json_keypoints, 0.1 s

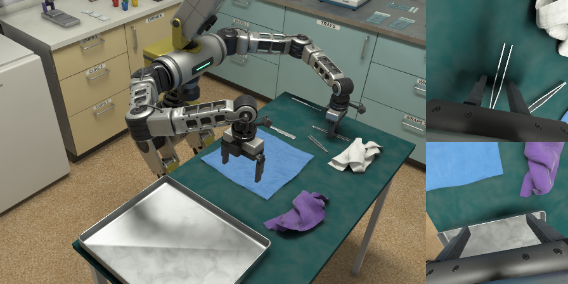R 494 -271 182, 0 0 -100, 100 -2 0, 110. L 535 291 12, 0 0 -100, 6 -100 0, 39. Base. Camera 1016 -1039 1003, -50 61 -62, 77 64 1
{"right": {"points": [494.3, -270.5, 301.5, 428.9, -269.6, 181.7, 558.9, -271.7, 181.3]}, "left": {"points": [534.3, 290.7, 132.1, 536.6, 261.1, 12.1, 532.9, 320.4, 12.1]}, "base": [0.0, 0.0, 0.000]}

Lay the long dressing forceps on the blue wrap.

{"right": {"points": [494.3, -270.4, 301.8, 429.0, -269.5, 182.0, 559.0, -271.7, 181.6]}, "left": {"points": [534.2, 290.8, 132.1, 536.8, 261.1, 12.1, 532.8, 320.4, 12.0]}, "base": [-0.1, 0.0, 0.000]}
